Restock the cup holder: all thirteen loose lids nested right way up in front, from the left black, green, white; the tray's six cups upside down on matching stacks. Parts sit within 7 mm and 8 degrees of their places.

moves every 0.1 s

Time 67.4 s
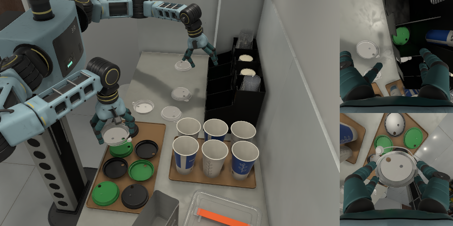C542 R460655409500600500410500456081t518452631i519549631m481550631r481451631e406605355 L540664525529596496591471469112t519556631i519408615m481460631r481563631e467624579

L434513463502503507500
L437517457502503508500
L438518454502504508500
L437518453501504508500
L437518453501504507500
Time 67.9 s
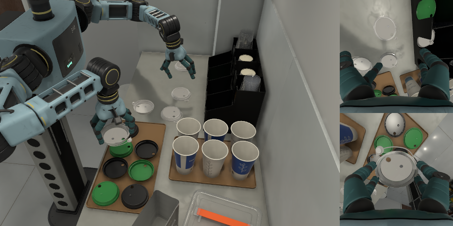C542 R460655409500600500410500456081t518452631i519549631m481550631r481451631e406605355 L513670508520598497591480465112t519556631i519408615m481460631r481563631e467627577

L436518453501504507500
L437518454501504507500
L438518453501504507500
L438518454501504507500
L438518454501504507500
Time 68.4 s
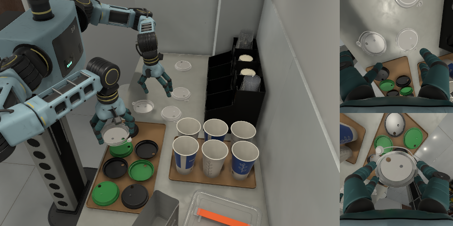C542 R460655409501600499410500456081t518452631i519549631m481550631r481451631e406605355 L488678489512599499591489460112t519556631i519408615m481460631r481563631e471634565

L437518454501504507500
L438518454501504507500e507515451
L440517455501504507500e507507451
L446515461500504506500e504505455
L456512468500503505500
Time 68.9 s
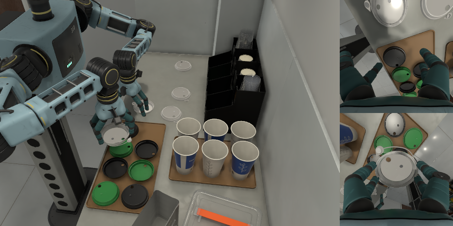C542 R460655409501600499410500456081t518452631i519549631m481550631r481451631e406605355 L466684473503600500589497455112t519556631i519408615m481460631r481563631e474639546

L471508480
L484504490
hold
hold
hold
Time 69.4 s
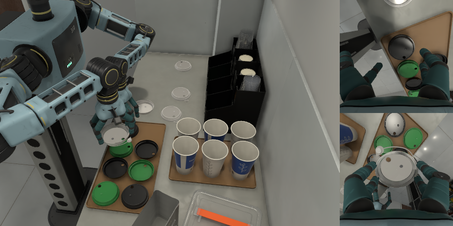C542 R460655409501600500410500456081t518452631i519549631m481550631r481451631e406605355 L456687466500600500588500453112t519556631i519408615m481460631r481563631e474641539

hold
L500513501
L501527501499501500500
L501537501
L500539502
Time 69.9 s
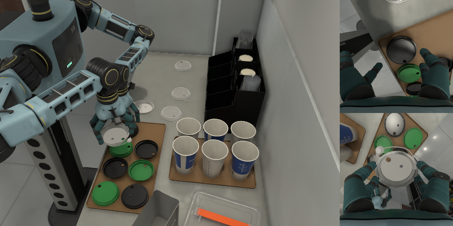C542 R460655409501600500410500456081t518452631i519549631m481550631r481451631e406605355 L457695465499600500588500453112t519556631i519408615m481460631r481563631e473643540

L500534502
L499527502
L499517501
hold
hold
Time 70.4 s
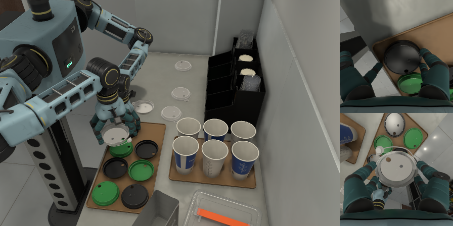C542 R460655409501600500410500456081t518452631i519549631m481550631r481451631e406605355 L457704466500600500588500452112t519556631i519408615m481460631r481563631e471647541

hold
Lt500500499
Lt499500499
hold
hold
L500499502t500500501
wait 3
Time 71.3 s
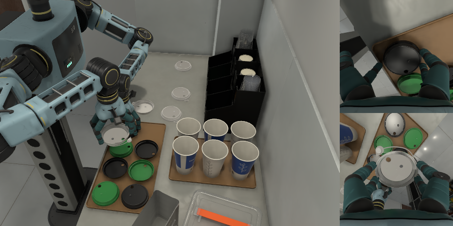C542 R460655409501600500410500456081t518452631i519549631m481550631r481451631e406605355 L457704466500600499588500453112t518556631i519408615m481460631r481563631e471647541

hold
Lt501497500m500513500r500497500
hold
hold
Lm500508499
Lt499498499m500511498
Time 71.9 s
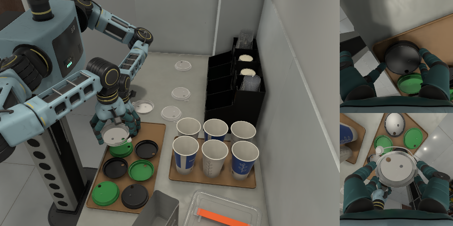C542 R460655409501600500410500456081t518452631i519549631m481550631r481451631e406605355 L457704466500600499588500453112t519554631i519408615m481470632r481562631e471647541

Lt499497499m500512498r500497500
Lt499496499r500496500
Lt499494500r500494501
Lt499493502r500492502
Lt500492503r500491503
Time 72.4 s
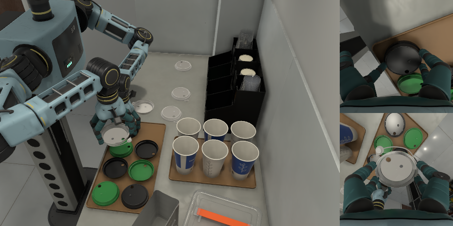C542 R460655409501600500410500456081t518452631i519549631m481550631r481451631e406605355 L457704466500600499588500453112t518553630i519408615m481470632r481561630e471647541

L499500501
hold
hold
L499492501
L500483502501499500500
L505470507501499499500
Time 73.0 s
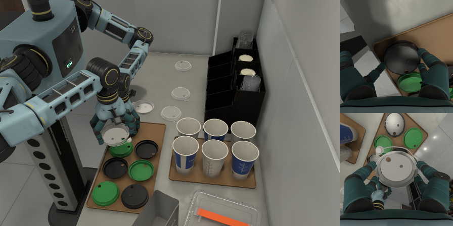C542 R460655409501600500410500456081t518452631i519549631m481550631r481451631e406605355 L457702466500600500588500453112t519551632i519408615m481469632r481559631e471646541

L511462514501498499500
L523465527500497497500
L533472540500496496500
L541479549499495496500
L544482552499495496500
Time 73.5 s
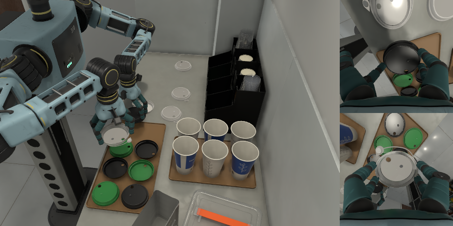C542 R460655409501600500410500456081t518452631i519549631m481550631r481451631e406605355 L467690476504600499590497457112t519551632i519408615m481469632r481559632e473639553

L545483553499495495500
L545483553500495495500
L545483553500495495500
L546483553500494495500
L545484553500494495500
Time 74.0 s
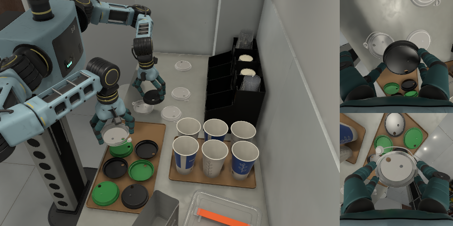C542 R460655409501600500410500456081t518452631i519549631m481550631r481451631e406605355 L484684495509600498592491462112t519551632i519408615m481469632r481559632e468631574

L546484553499494495500
L545483553499495495500
L545483553499495495500
L545483553499495495500
L545484552499494495500
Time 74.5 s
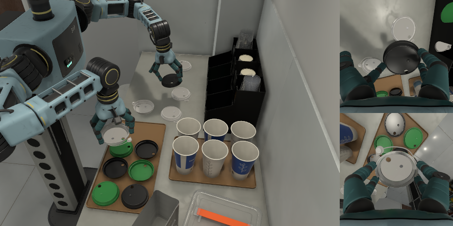C542 R460655409501600500410500456081t518452631i519549631m481550631r481451631e406605355 L504676518516599497594484470112t519551632i519408615m481469632r481559632e460625587

Rm500489501 L546483552499494494500
L546483552499494494500
L545483553499495494500
L545483553499495495500
L545483552498495495500
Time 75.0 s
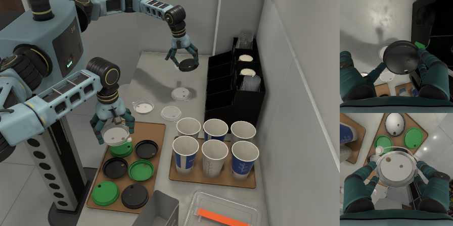C542 R460655409501600500410500456081t518452631i519549631m481549631r481451631e406605355 L524670539523597497595477478112t519551632i519408615m481469632r481559632e455621592

L544484551498495495500
L540485546498495495500
L534488539499496495500
L522491526
Le503497498
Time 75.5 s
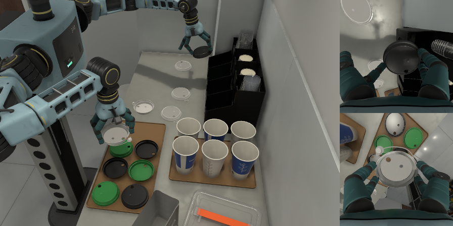C542 R460655409501600499410500456081t518452631i519549631m481549631r481451631e406605355 L539665557528596495595472484112t519551632i519408615m481469632r481559632e455620592

hold
hold
L499499500500499499500
hold
hold
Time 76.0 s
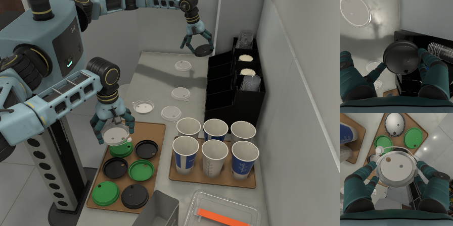C542 R460655409501600500410500456081t518452631i519549631m481549631r481451631e406605355 L541664558529596496594471485112t519551632i519408615m481469632r481559632e455619592

hold
hold
hold
L498499498
hold
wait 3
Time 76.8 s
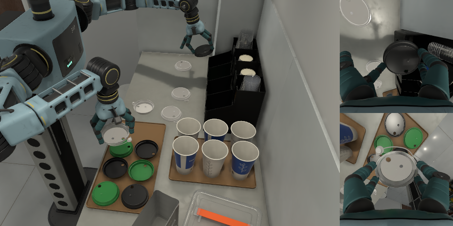C542 R460655409501600499410500456081t518452631i519549631m481549631r481451631e406605355 L540664557529596496594471485112t519551632i519408615m481469632r481559632e455619592

L513503498
L528506496
L542509493
L547513492
L541523493501500500500
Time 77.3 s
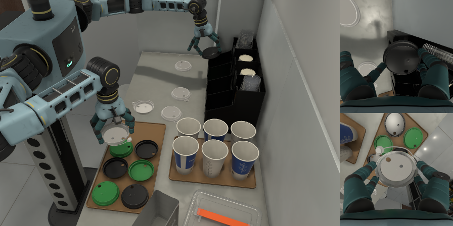C542 R460655409501600499410500456081t518452631i519549631m481549631r481451631e406605355 L552667556528596495595471485112t519551632i519408615m481469632r481559632e464621584

L530533495
L516544497
L507549499501500499500
L503549500501500503500
L502546501501500506500
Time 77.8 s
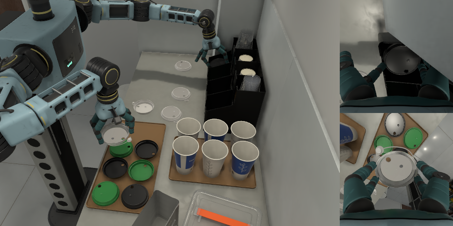C542 R460655409501600499410500456081t518452631i519549631m481549631r481451631e406605355 L560683554527596496595473485112t519551632i519408615m481469632r481559632e470626573

L502539500501500507500
L500530500501500506500
L499519499
L498509500501500501500
hold
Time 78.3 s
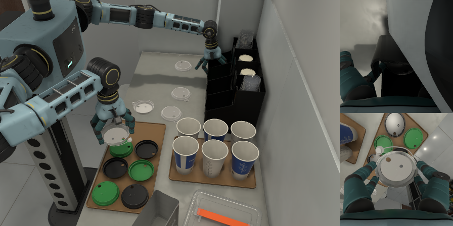C542 R460655409501600500410500456081t518452631i519549631m481549631r481451631e406605355 L560695554519598497597481484112t519551632i519408615m481469632r481559632e474629563

hold
hold
hold
Lt500503500m500489500r500504500
Lt500504500m500483499r500502501
Lt500505500m500482499
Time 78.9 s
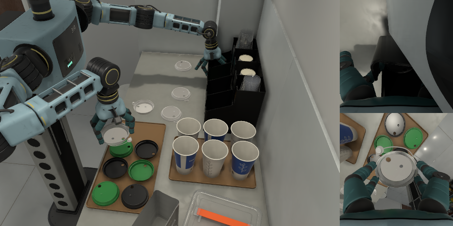C542 R460655409501600500410500456081t518452631i519549631m481549631r481451631e406605355 L560695554520598497597480484112t519554632i519408615m481461632r481561632e474629563

Lt500502500m500493499r500502500
Lt500500499m500503500
Lm500507500r500501499
Lt500500499
hold
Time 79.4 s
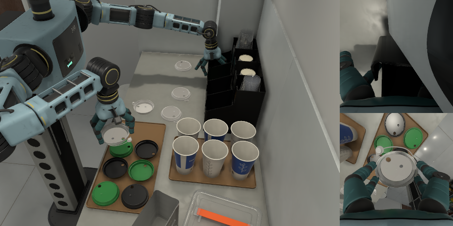C542 R460655409501600500410500456081t518452631i519549631m481549631r481451631e406605355 L560695554520598497597480484112t519555631i519408615m481458631r481563632e474629563

hold
hold
L497481500499500496500
L495461500499499492500
L493441500499500491500
L491432499499500493500
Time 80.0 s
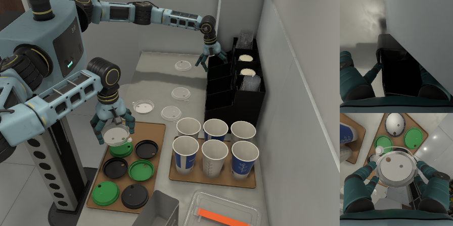C542 R460655409500600500410500456081t518452631i519549631m481549631r481451631e406605355 L560686554526597497595474485112t519555631i519408615m481459631r481563631e470626572

L486436493
L481447487
L483466488
hold
hold
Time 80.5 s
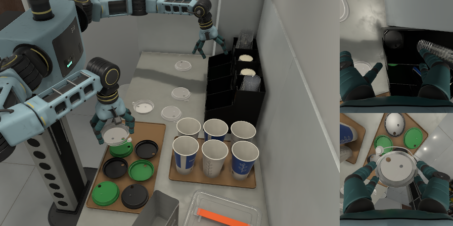C542 R460655409501600500410500456081t518452631i519549631m481549631r481451631e406605355 L555667551529596496594470485112t519555631i519408615m481460631r481563631e467621580

hold
hold
hold
hold
L483495501
L467493501
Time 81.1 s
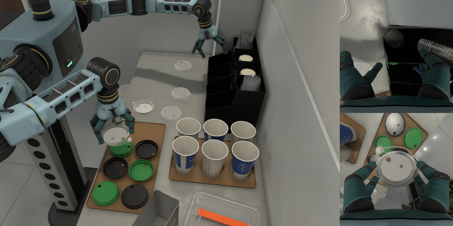C542 R460655409501600500410500456081t518452631i519549631m481549631r481451631e406605355 L554666551529596496594471485112t519555631i519408615m481460631r481563631e466620580

L452496493501503501500
L445502480502506503500
L447510463503509506500
L453518450503511508500e503502497
L458522443504513509500e511505488
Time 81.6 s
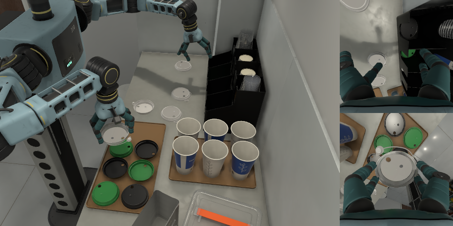C542 R460655409501600499410500456081t518452631i519549631m481549631r481451631e406605355 L536667544526596497594474478112t519555631i519408615m481460631r481563631e459621588

L461523440504514509500
L460524439503514509500
L460524440503514509500
L460524440503514509500
L461523440502514509500
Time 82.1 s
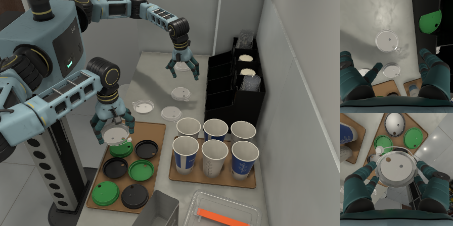C542 R460655409501600499410500456081t518452631i519549631m481549631r481451631e406605355 L519677518513599499590487458112t519555631i519408615m481460631r481563631e466625580

L461524440502514509500
L462523442501513508500
L466520449501512507500
L472516458501510506500
L481510473
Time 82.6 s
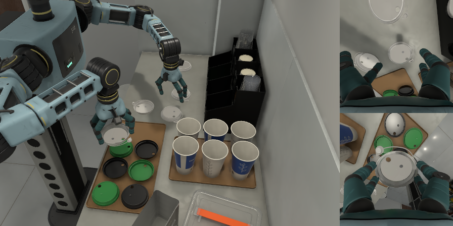C542 R460655409501600500410500456081t518452631i519549631m481549631r481451631e406605355 L505686496502600500582498443112t519555631i519408615m481460631r481563631e472631566

hold
hold
hold
hold
hold
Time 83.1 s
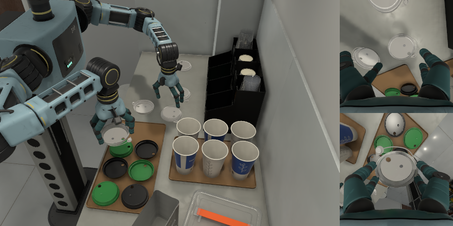C542 R460655409501600500410500456081t518452631i519549631m481549631r481451631e406605355 L502688492500600500580500440112t519555631i519408615m481460631r481563631e473632563

hold
hold
hold
L500500502
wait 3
L500513502499497500500
L502527502499494500500
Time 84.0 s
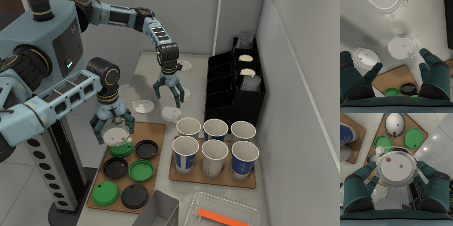C542 R460655409501600500410500456081t518452631i519549631m481549631r481451631e406605355 L503688492500600500580500441112t519555631i519408615m481460631r481563631e473632563

L502538503499494500500
L501540502500495500500
L500534502
L499527501
L498517501
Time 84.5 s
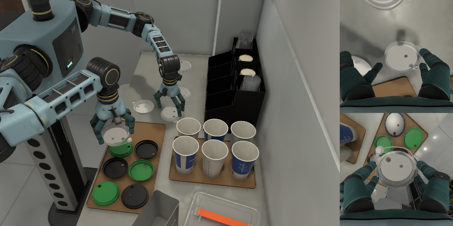C542 R460655409501600500410500456081t518452631i519549631m481549631r481451631e406605355 L504703493500600500584500446112t519555631i519408615m481460631r481563631e471637562

hold
hold
hold
hold
hold
Lt500498500m500514500r500498500
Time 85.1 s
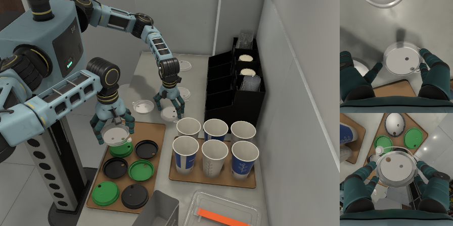C542 R460655409501600500410500456081t518452631i519549631m481549631r481451631e406605355 L503705493500600500584500446112t519555631i519408615m481460631r481563631e471638562

hold
Lt500498500r500498500
Lm500510499r500497500
Lt500498501m500513498r500495501
Lt500496501m500514498r500493501
Rt500506501i499491501m499489501r499510501 Lt500495501r500491501
Lt500494501r500489502
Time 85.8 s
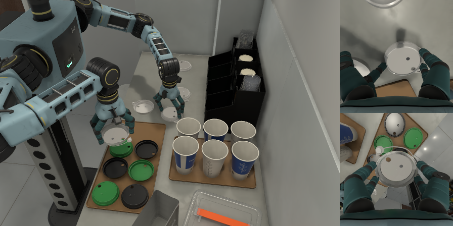C542 R460655409501600500410500456081t519452631i519549631m481549631r481451631e406605355 L503705493500600500584500446112t519554631i519408615m481470632r481563630e471638561

Lt500493501r500487503
hold
hold
L499499501
L500498501
hold
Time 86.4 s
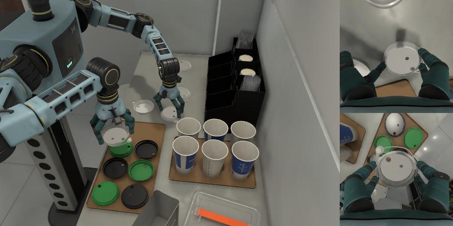C542 R460655409501600500410500456081t519452632i519549632m481549631r481451631e406605355 L503705493500600500584500446112t519552631i519408615m481469632r481560631e471638561

L499496501
L499491501
L500483501
L504469503500499499500
L510458506500497497500
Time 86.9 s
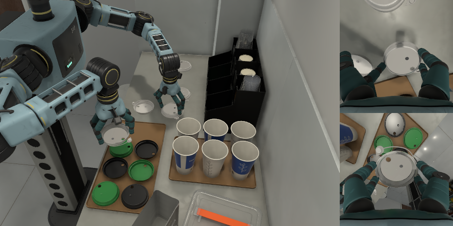C542 R460655409501600500410500456081t519452632i519549632m481549631r481451631e406605355 L504698493501600500585499447112t519552631i519408615m481468632r481560631e472636562

L520452511499494494500
L532451516498490491500
L539452519497488489500
L543453521497487488500
L544453521496486487500
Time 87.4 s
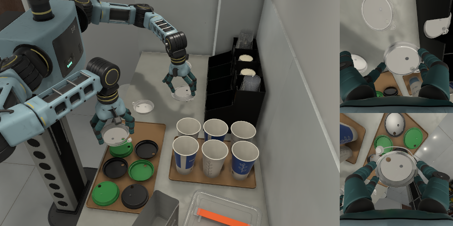C542 R460655409501600500410500456081t519452632i519549632m481549631r481451631e406605355 L519679499514599497590486459112t519552631i519408615m481468632r481560631e473629567

L544454521496486487500
L539458520496488488500
L532465517496490490500
L521476512497493493500
L511487506
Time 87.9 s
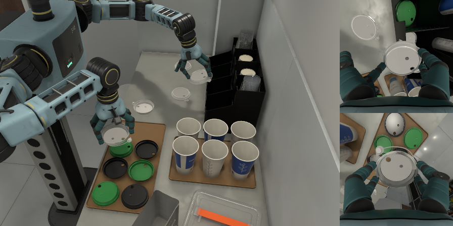C542 R460655409501600500410500456081t519452632i519549632m481549631r481451631e406605355 L533665506528596495592472474112t519552631i519408615m481468632r481560631e473623570

hold
hold
hold
hold
L513503499
L529507497500499500500
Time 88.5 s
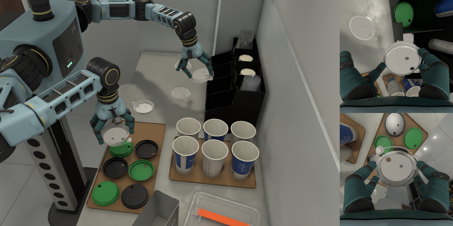C542 R460655409501600500410500456081t519452632i519549632m481549631r481451631e406605355 L534664506529596495592471475112t519552631i519408615m481468632r481560631e473622569

L542511495500498500500
L547515494500497499500
L539526495
L527538497
L514547499
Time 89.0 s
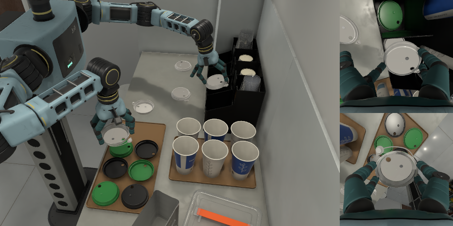C542 R460655409501600500410500456081t519452632i519549632m481549631r481451631e406605355 L550672503528596496593472477112t519552631i519408615m481468632r481560631e477624557

L506552501500499500500
L503550501501500506500
L503547501502500512500
L502539500502500513500
L501531499501500510500
